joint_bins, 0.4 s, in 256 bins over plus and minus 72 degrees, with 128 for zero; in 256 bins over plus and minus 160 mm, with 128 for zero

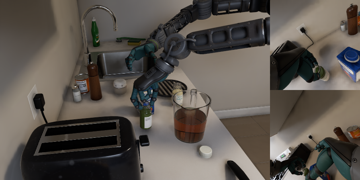R joints 86 20 -105 62 20 11 152, 731 58 192, -1 96 -28, 100 0 -1, 88, tips 15 -5 125, 21 98 125, 4 99 125, -12 99 122. L joints 98 31 -114 64 76 -49 53, 750 250 112, 0 -2 -100, -99 -17 0, 26, tips 15 -26 124, 23 -67 125, 7 -67 126, -10 -43 56. Torso joints 475. Camera 841 946 525, -7 -89 -45, -99 10 -5

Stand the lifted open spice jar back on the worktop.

128 128 128 128 128 128 128 234 128 128 128 128 128 128 128 128 128 128 128 128 127 128 128 128 127 128 129 30 128 128 128 128 128 128 128 128 128 128 128 128 128
